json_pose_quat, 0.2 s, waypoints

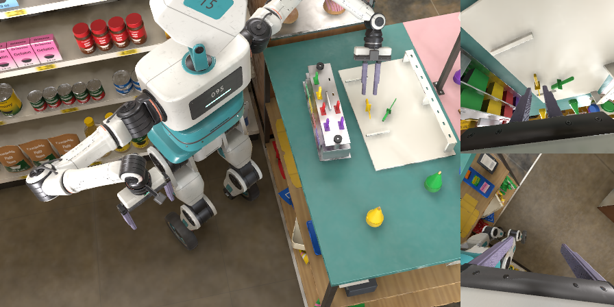R 260 -360 287, 0 0 -100, 0 -100 0, 128. L 310 577 71, 49 -47 -73, 69 72 0, 30. Base. Camera 964 -540 1728, -42 29 -86, 64 76 -6
{"right": {"position": [0.260, -0.360, 0.287], "rotation": [0.000, 1.000, 0.000, 0.000], "gripper": 0.128}, "left": {"position": [0.310, 0.577, 0.071], "rotation": [0.338, 0.346, 0.864, -0.137], "gripper": 0.030}, "base": [0.000, 0.000, 0.000]}

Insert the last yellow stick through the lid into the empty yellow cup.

{"left": {"position": [0.313, 0.572, 0.059], "rotation": [0.340, 0.337, 0.869, -0.128]}}
